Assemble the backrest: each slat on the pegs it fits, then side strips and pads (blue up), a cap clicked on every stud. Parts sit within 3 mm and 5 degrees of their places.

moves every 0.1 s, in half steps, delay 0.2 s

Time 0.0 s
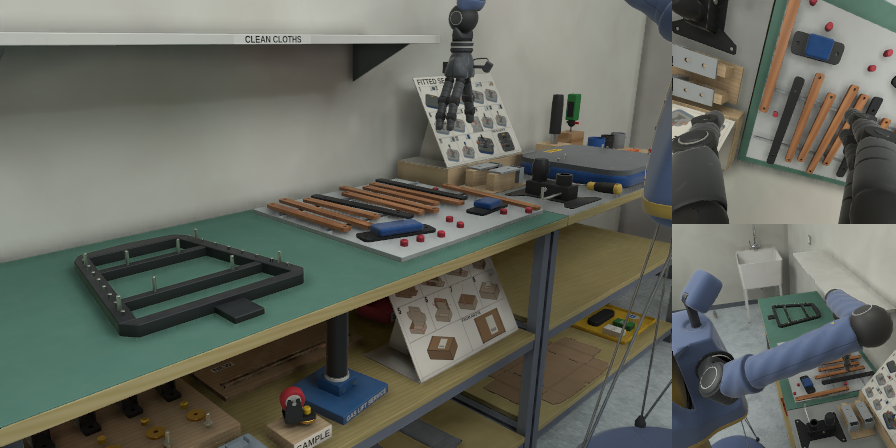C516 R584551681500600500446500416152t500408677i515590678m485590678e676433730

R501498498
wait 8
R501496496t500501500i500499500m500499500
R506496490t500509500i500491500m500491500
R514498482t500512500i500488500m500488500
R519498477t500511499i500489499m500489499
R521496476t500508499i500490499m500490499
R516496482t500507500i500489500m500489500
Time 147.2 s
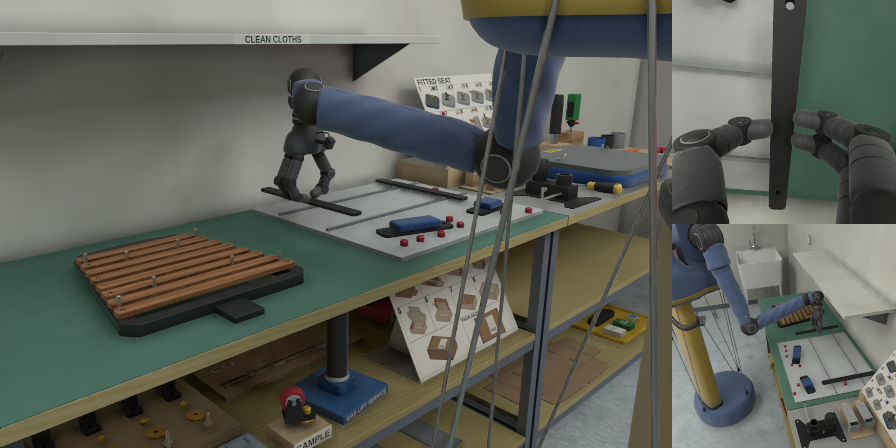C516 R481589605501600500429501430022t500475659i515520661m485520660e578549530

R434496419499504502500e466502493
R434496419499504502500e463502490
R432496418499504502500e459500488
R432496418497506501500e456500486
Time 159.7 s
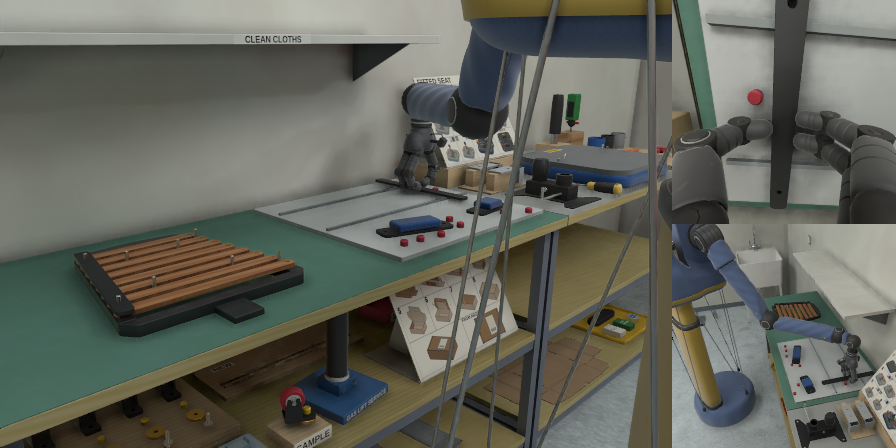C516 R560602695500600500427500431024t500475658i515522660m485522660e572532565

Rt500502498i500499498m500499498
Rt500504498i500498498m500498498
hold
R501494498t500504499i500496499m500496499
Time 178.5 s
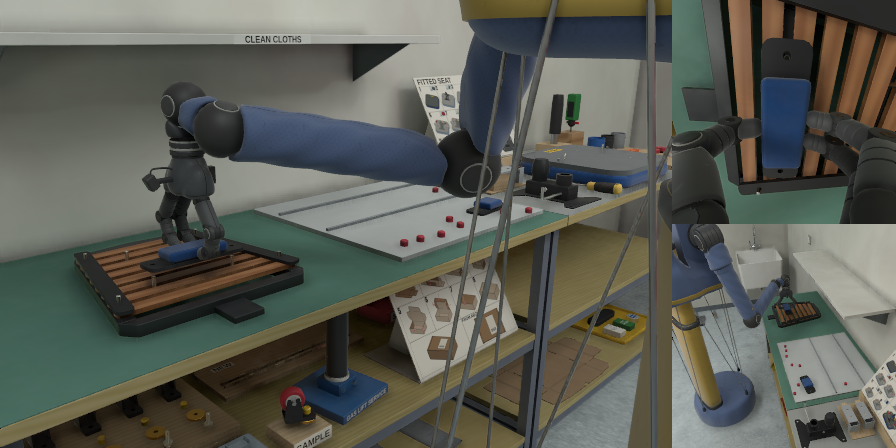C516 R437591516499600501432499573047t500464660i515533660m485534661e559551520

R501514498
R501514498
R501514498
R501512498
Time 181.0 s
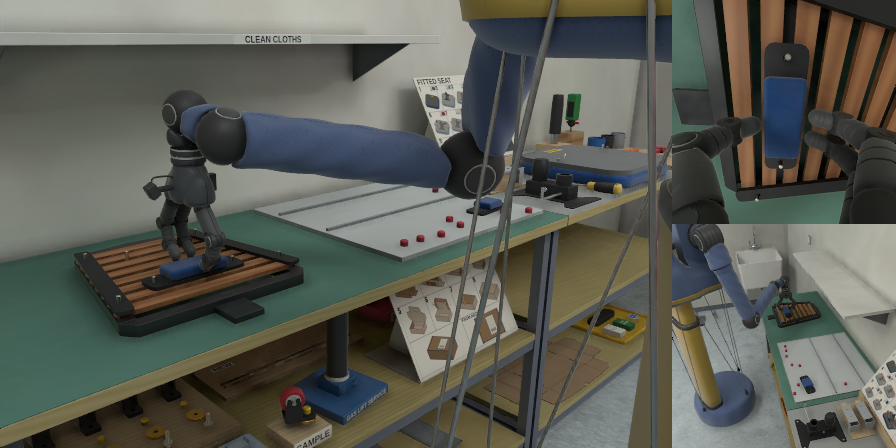C516 R437593516499600503432497573056t500460665i515539667m485539667e560551520

hold
hold
hold
hold
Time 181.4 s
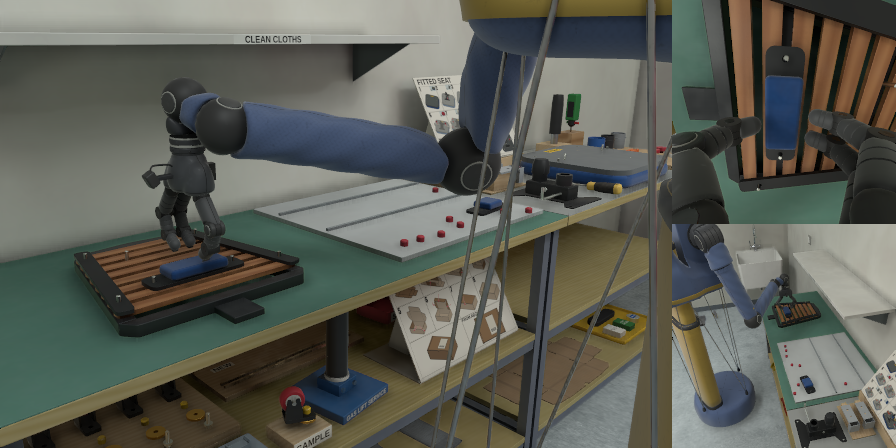C516 R437589516499600503432497573056t500460665i515539667m485539667e559550522

hold
hold
R502498496
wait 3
R504484500t500503495i500496495m500497495
R512474508t500503499i500497500m500498500
R534478527t500501499i500497496m500498496e525496527
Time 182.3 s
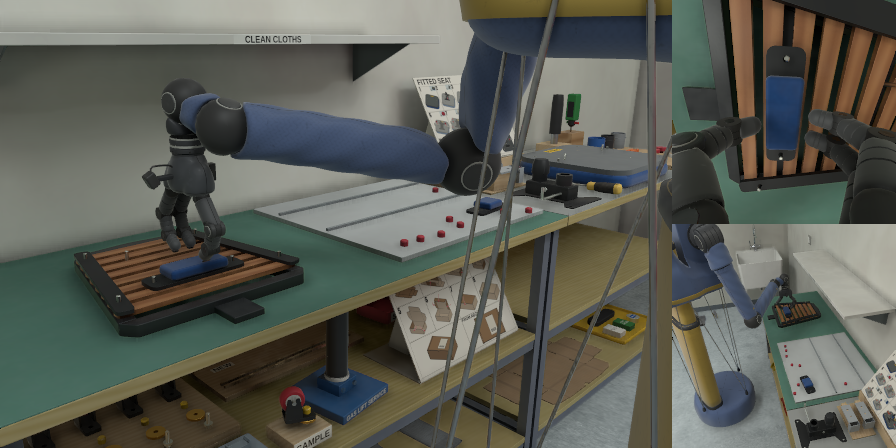C516 R437589515499600503432497573056t500460665i515539667m485538667e559550522

R559488545t500501500i500499500m500499500
R575494557t500504499i500496498m500496498
R582498562500498500500t500501497i500500498m500500498
R585498563t500501500i500499499m500498499
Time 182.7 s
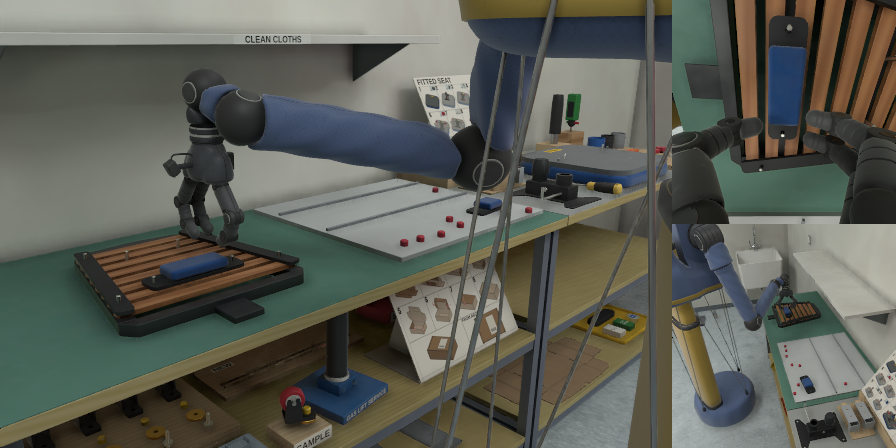C516 R446586523498600503432497573050t500463662i515535664m485536664e565549527

R584498565501498498500t500498500i500502499m500501499e575496515
R583498564t500499499i500501499e571494513
R583498564e572494507
R584498565501498498500e570494501
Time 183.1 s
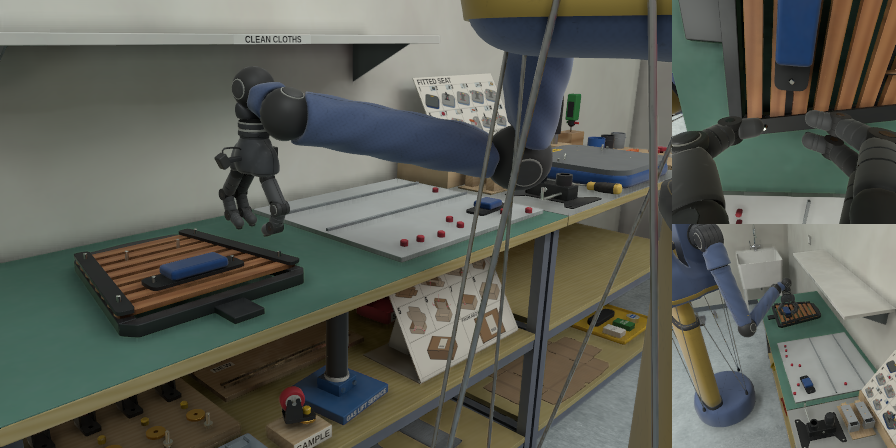C516 R465586538498600502431497572048t500464661i515535662m485534662e584550529

R584498565e567494498
R584498565
R583498564
R583498564501498498500
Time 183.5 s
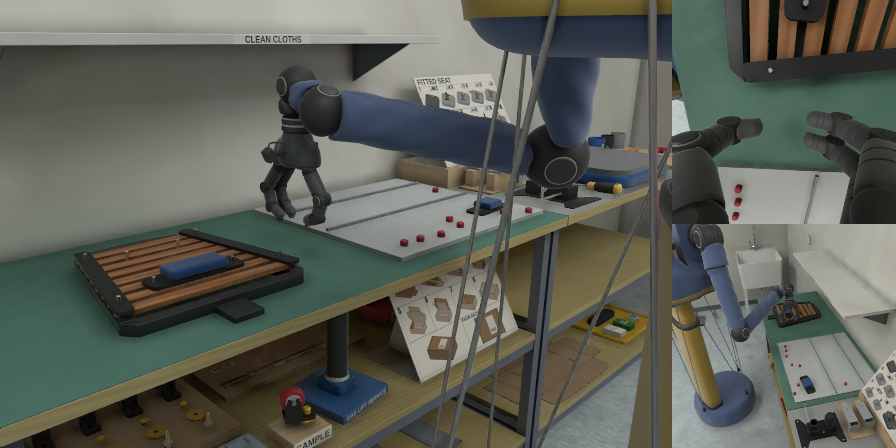C516 R483586553498600501430498572049t500463660i515535661m485535662e600549529

R584498565e551494486
R584498565e547492489
R584500567
R582500566
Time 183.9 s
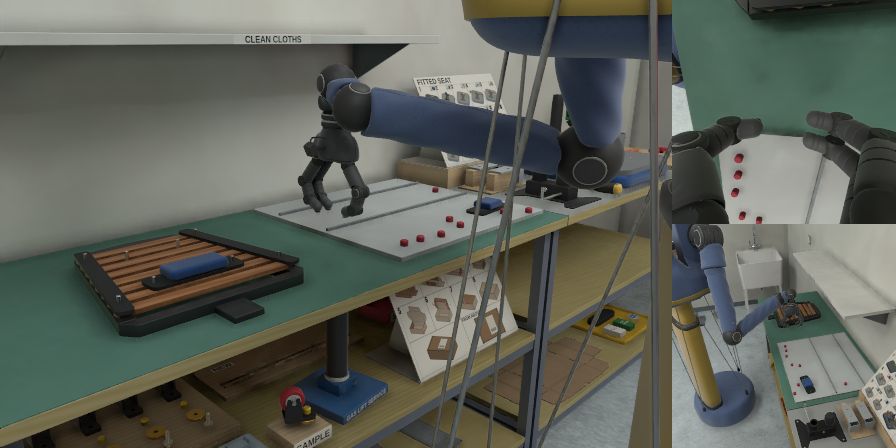C516 R502586568498600501430498571049t500463660i515535661m485535662e613548524

R583498564502498496500
R584498565e528496487
R584498565501498498500e522498486
R583498564e517498488
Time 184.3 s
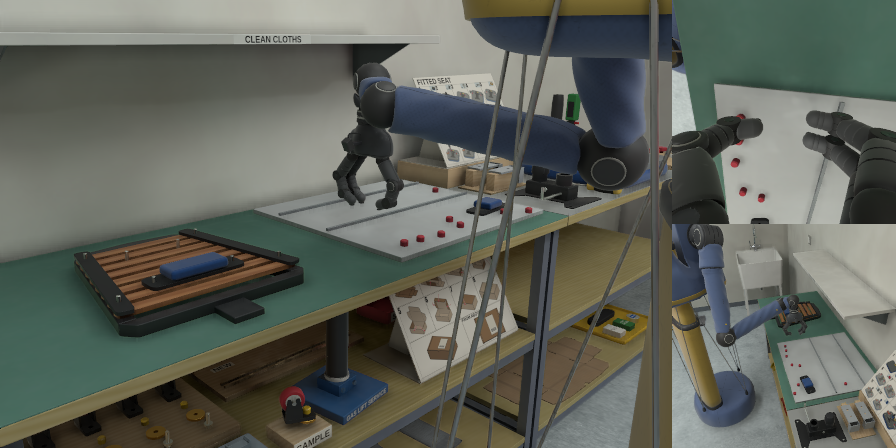C516 R521586583499600501429499570049t500463660i515535661m485535662e621547519

R583498564e511498490
R584498565e504502486
R584498565501498498500e494506484
R582500566e488506488
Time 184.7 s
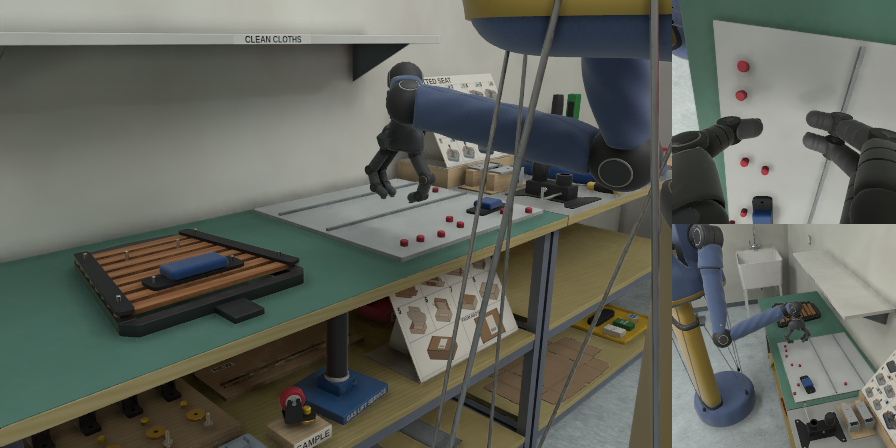C516 R539586598499600500428499570049t500463660i515535661m485535662e625547515

R582500566e486504496
R583498564e488504503
R584498565502498496500
R584500567
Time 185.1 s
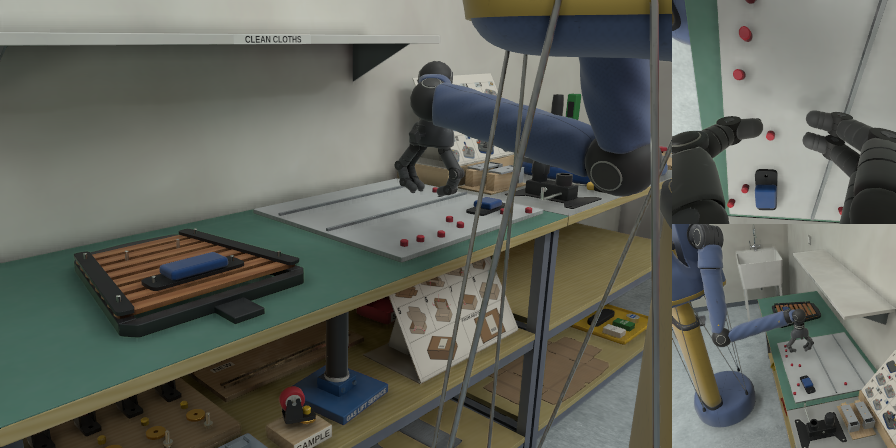C516 R558586613498600500428499569049t500463660i515535661m485535662e623548512

R582498566
R582498566e484496530
R583498564501498498500e486494535
R578498560e485494537
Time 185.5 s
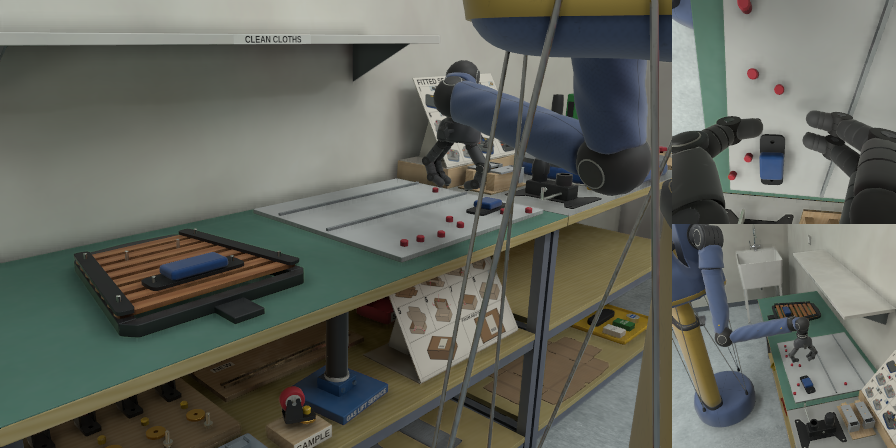C516 R576586628499600500427500568049t500463660i515535661m485535662e620548515

R571498557e484494539
R560498547e486494535
R545498536e487496529
R530498525501498498500e487496523
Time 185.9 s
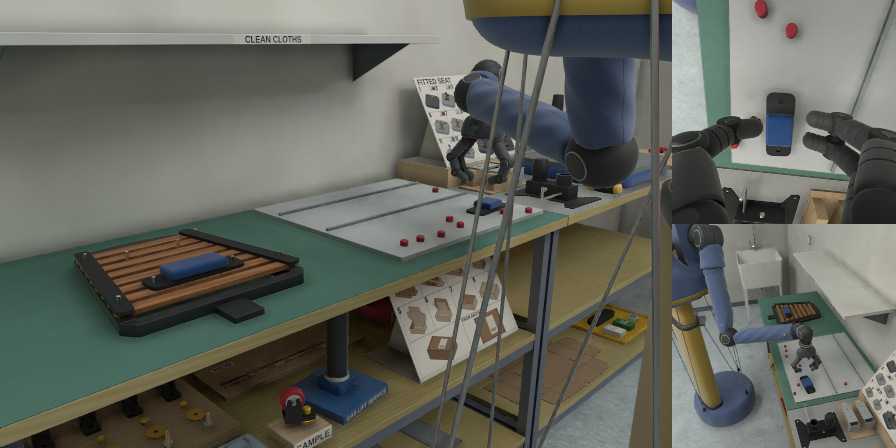C516 R593586641499600499426500568049t500463660i515535661m485535662e618547523

R519498515e490496517
R510498507e493498510
Re495500506
R501496498
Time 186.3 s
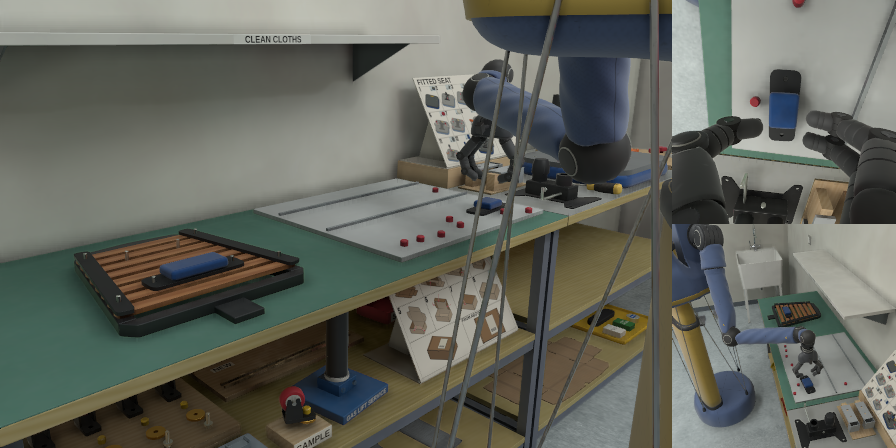C516 R600586646499600499426500567049t500463660i515535661m485535662e616546527

hold
hold
hold
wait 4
R499508497
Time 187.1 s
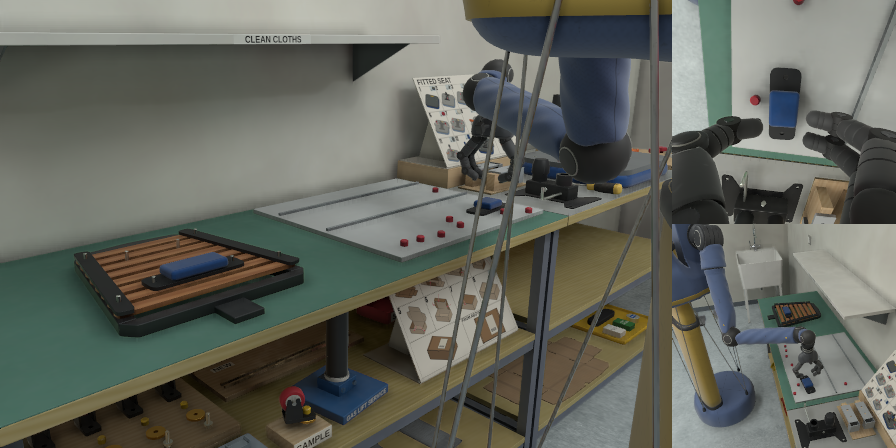C516 R600586647500600500426500567049t500463660i515535661m485535662e617546527

R499522497
R499528497502502501500
R499530497
R501526498
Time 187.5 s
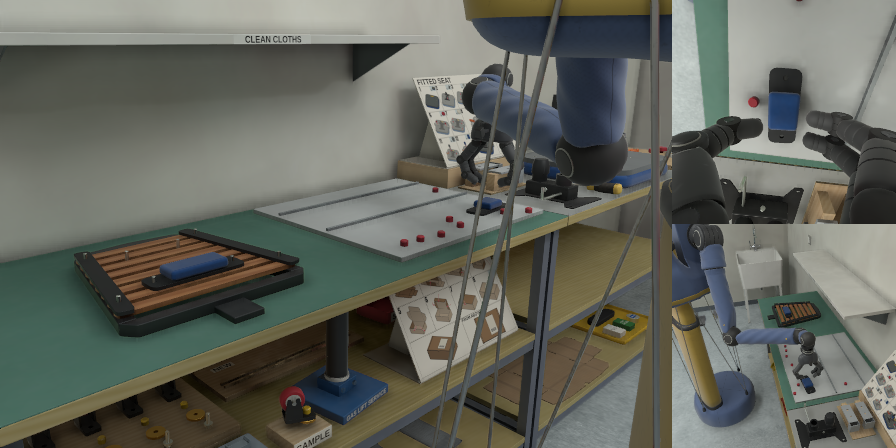C516 R600590646500600499426500567049t500463660i515535661m485535662e615547526

R501520498
R501518498
R501518498
R501516498
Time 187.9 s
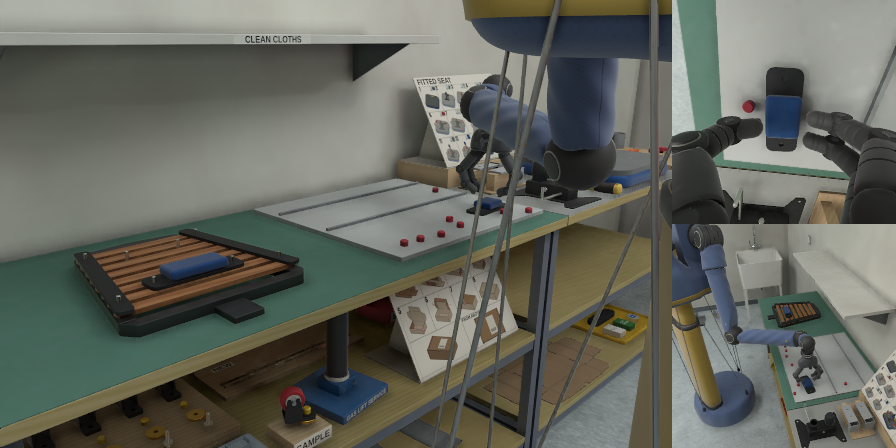C516 R599596647499600500426499568049t500463660i515535661m485535662e609549525

R501512498
R501506498
hold
hold
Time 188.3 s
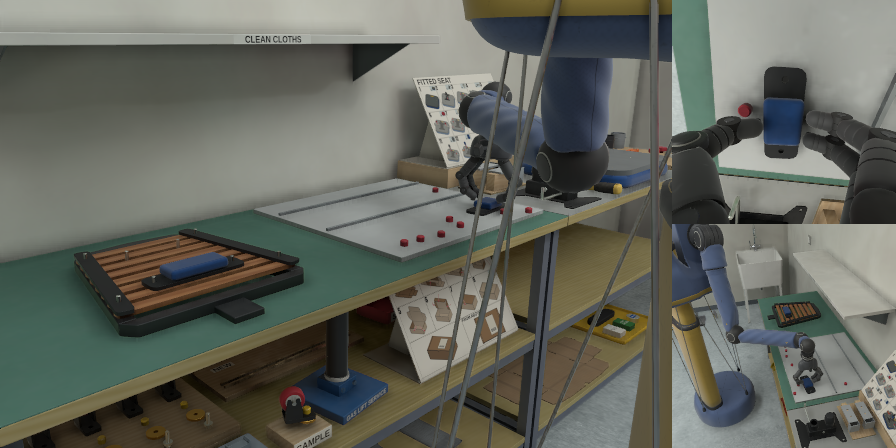C516 R599600647499600500426500568049t500463660i515535661m485535662e606550524

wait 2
Rt500504499i500496499m500497498
Rt500505499i500495499m500496498
hold
Rt500498500i500499499m500499499
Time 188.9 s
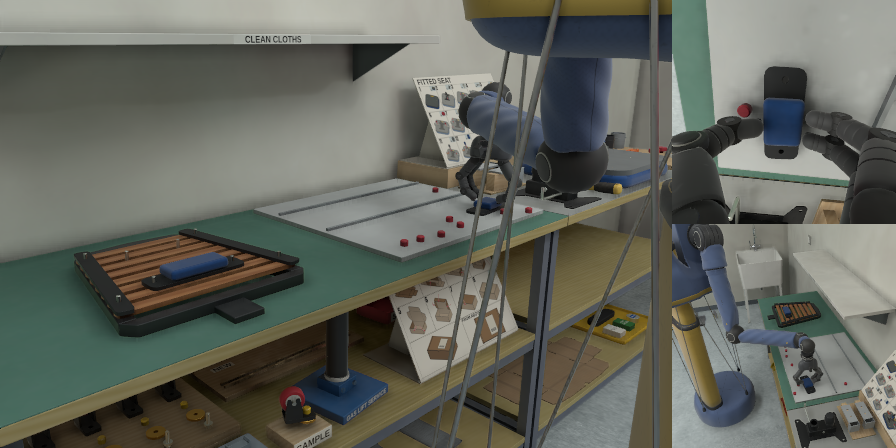C516 R599600647499600500426499568046t500465659i515534661m485534661e605550524

Rt500501499i500497498m500497499
hold
hold
Ri500498500
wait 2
R501480498
R498462495
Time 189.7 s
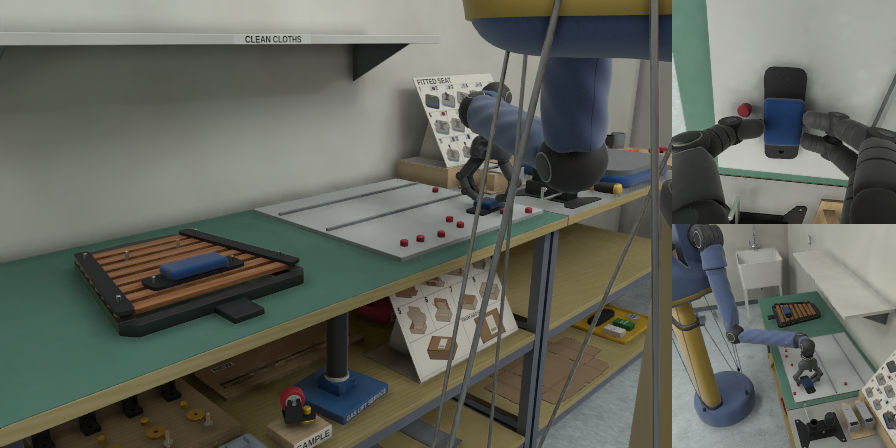C516 R599600647499600500426499568043t500465659i515531660m485531660e606550524

R484448488t500503498m500498499e539488511
R464444477i500497499m500497499
R439458465t500504498
R420478454i500496499m500496499
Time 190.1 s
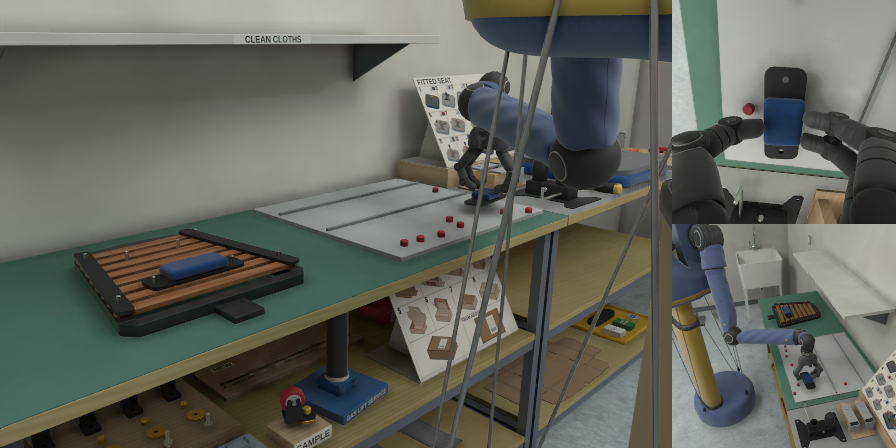C516 R597591645500600501426499568043t500465659i515531660m485531660e611548524

R410492447499502502500
R403496447t500505498e498504490
R403498447t500506498i500495498m500495498e495502496
R405498448
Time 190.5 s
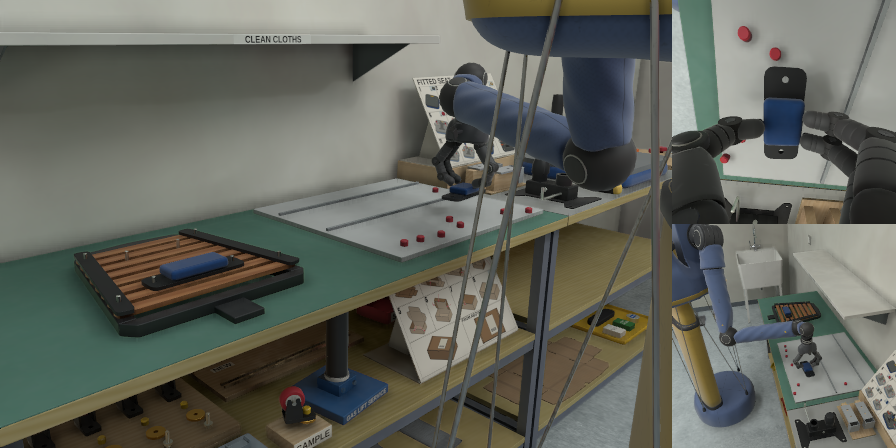C516 R579588635500600501427499568043t500465659i515531660m485531660e616548521

R406498446499502502500
R405496448t500507497i500494498m500494498
R405496448
R405496448499502502500e481502509
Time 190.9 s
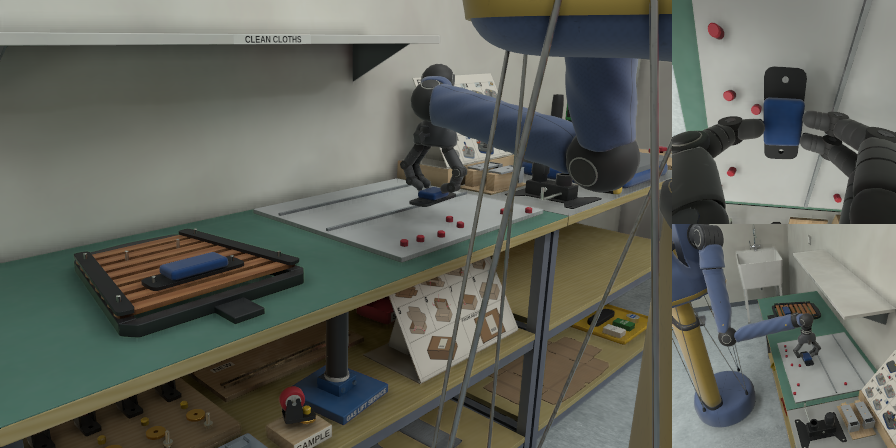C516 R558588624500600501428500569043t500465659i515531660m485531660e617548520

R405496448e478502514
R405496448e473504512
R403496447e466506511
R403494447499502502500e461504513
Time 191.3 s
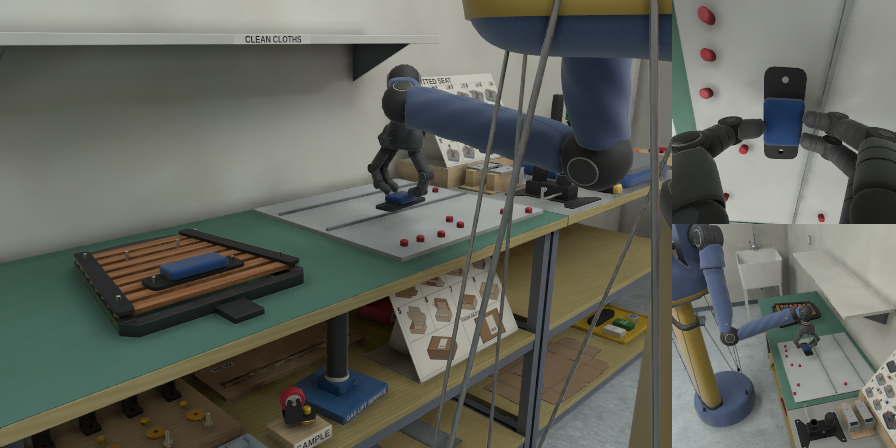C516 R537588613501600501428500570043t500465659i515531660m485531660e615548522

R403496447e457504513
R405496448e453506511
R405496448e448506511
R403494447498502504500e446506512
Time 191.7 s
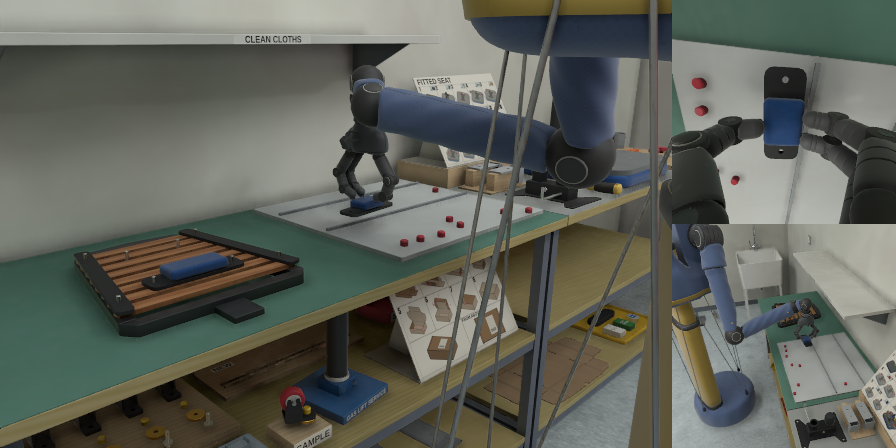C516 R516588601501600501429500570043t500465659i515531660m485531660e610548526

R403494447e440506512
R403496447e437504508
R403496447
R403494447499502502500
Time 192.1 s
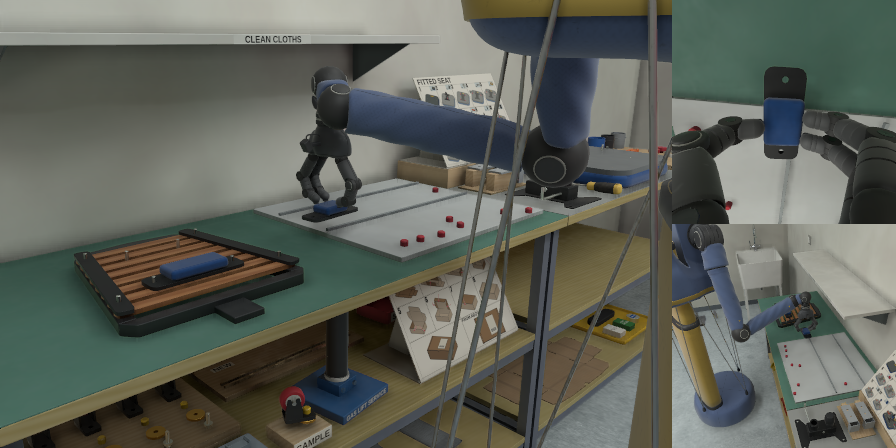C516 R495588590500600501429500571043t500465659i515531660m485531660e600548530

R403494447
R405496448
R405496448e423502495
R405496448501502503500e420500496
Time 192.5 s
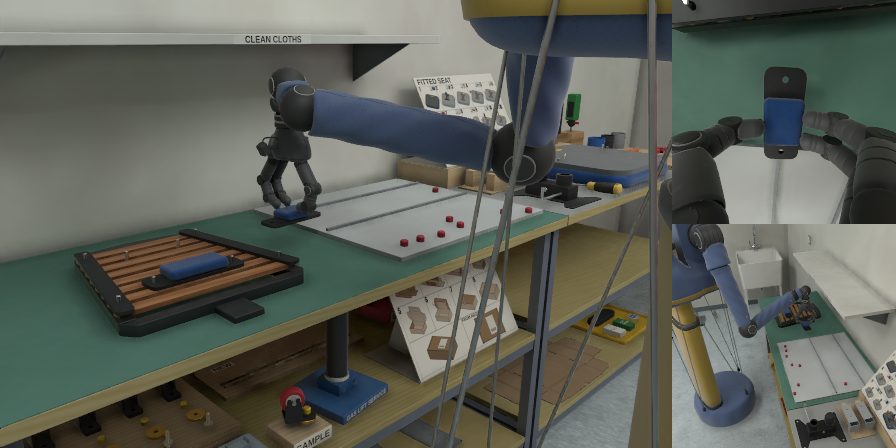C516 R473588579501600501430500572043t500465659i515531660m485531660e586548533

R405494448e418498491
R405494448499502502500e417496484
R405494448e415496479
R406496446e414494476
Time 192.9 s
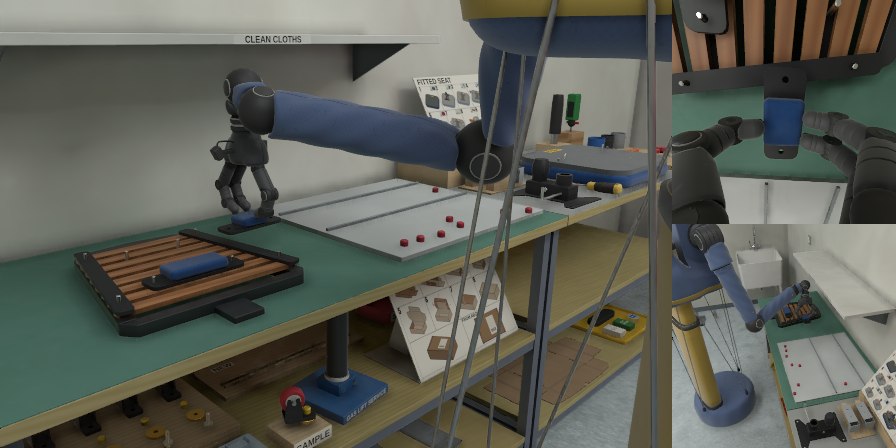C516 R452588568501600501431500572043t500465659i515531660m485531660e570548534

R408496447e415492474
R408494447501502503500e413490469
R413494451e418488467
R420494454e421486466
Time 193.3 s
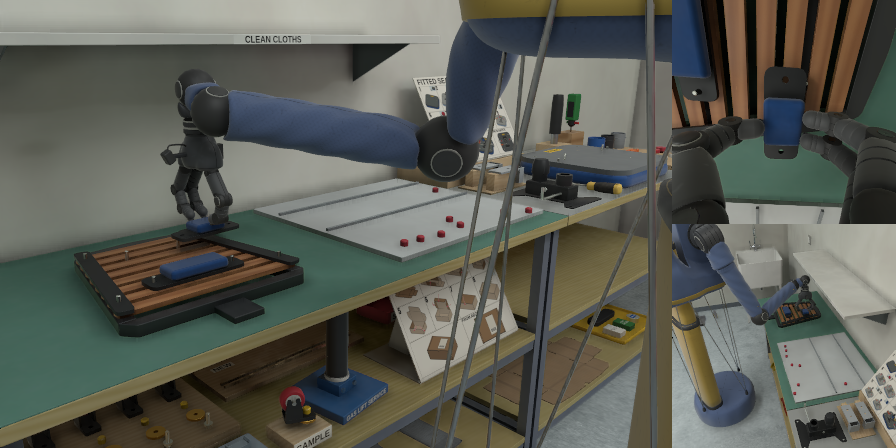C516 R431588556501600501431500573043t500465659i515531660m485531660e551546530

R432496460e434486467
R446496469e445488470
R464496477499502502500e463492476
R478494485e474496484
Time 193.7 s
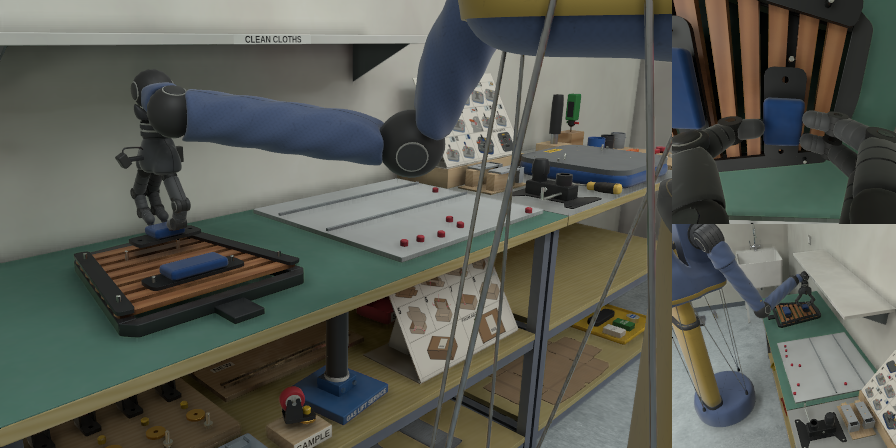C516 R414588547500600501432499573043t500465659i515531660m485531660e535542525

R491496491e485498489
hold
hold
Rt500508497i500493497m500493497
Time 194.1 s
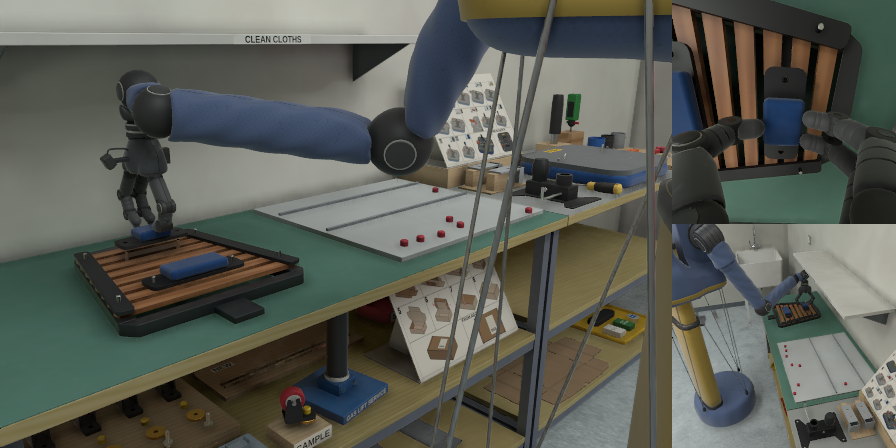C516 R409588545500600501433500574043t500465659i515531660m485531660e529541522

hold
hold
R501504498
R503510499501498503500
R503512499
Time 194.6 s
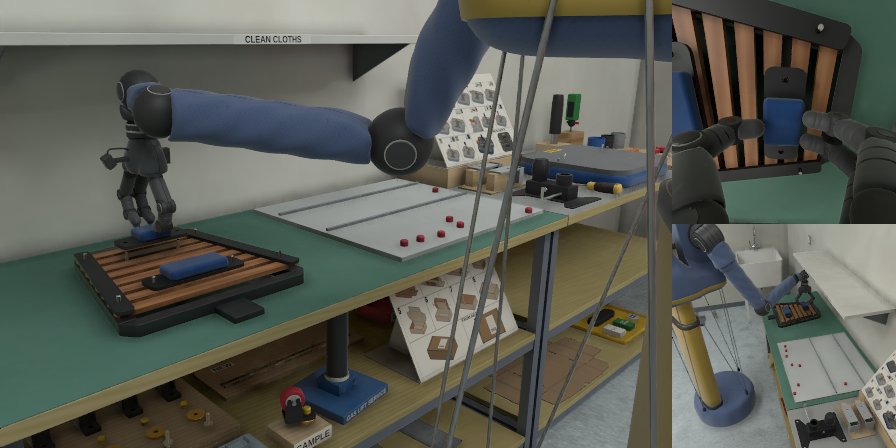C516 R409588545500600501433499574043t500465659i515531660m485531660e529541522

R503510499
R501512498
R501514498
R501514498
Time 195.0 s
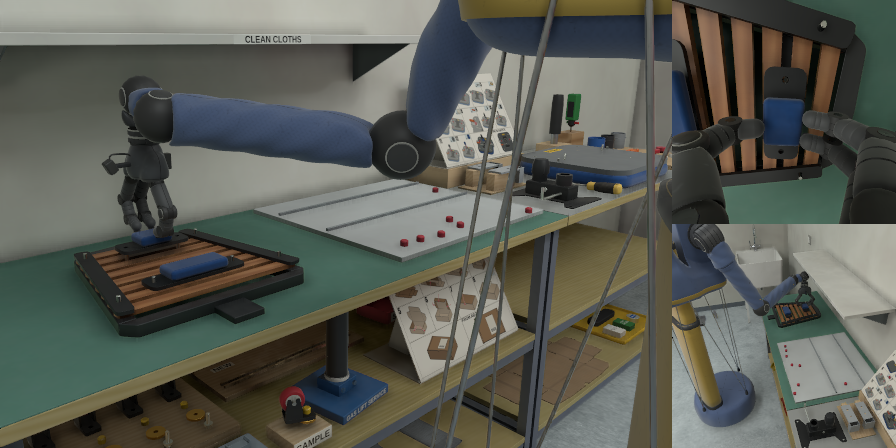C516 R409591545499600501432499573043t500465659i515531660m485531660e530542519

R501510498
R501504498
hold
hold
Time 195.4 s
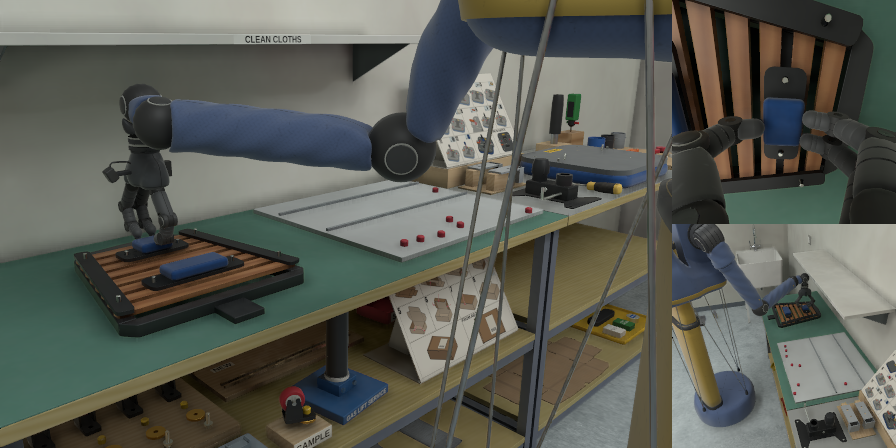C516 R409594545499600501432499573043t500465659i515531660m485531660e530543516

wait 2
R501498498500500500500t500504499i500497499m500497499
Rt500501500i500499500m500499500
Rt500499502i500502500m500502500
Rt500497505i500503500m500503500
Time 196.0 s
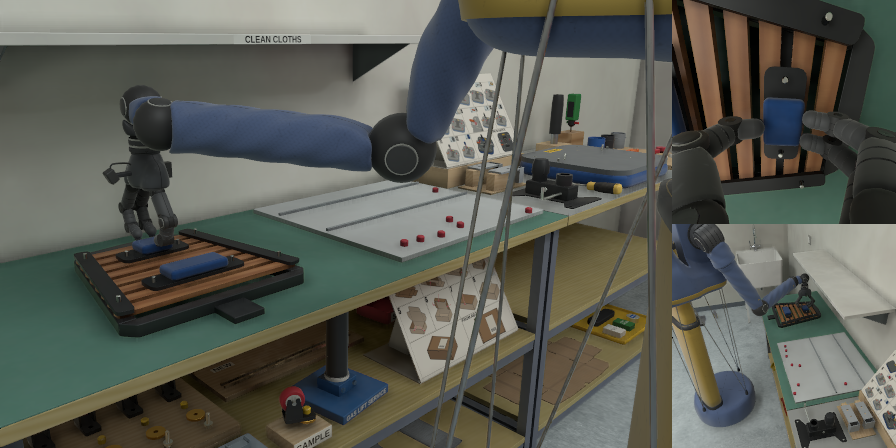C516 R409595545499600501432499573043t500465659i515531660m485531660e530543516

Rt500496507i500505502m500505503
Rt500496507i500505503m500505504
R503496497t500497504i500503503
Rt500497502i500503504m500503504
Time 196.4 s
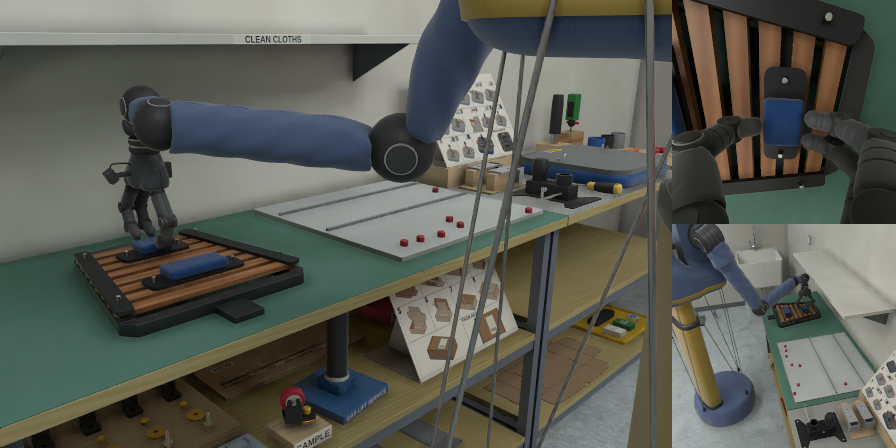C516 R409595545499600501432499573052t500461666i515535662m485535662e529543516

R501496498t500500498i500503504
hold
Rt500502497m500501501
Rt500500499
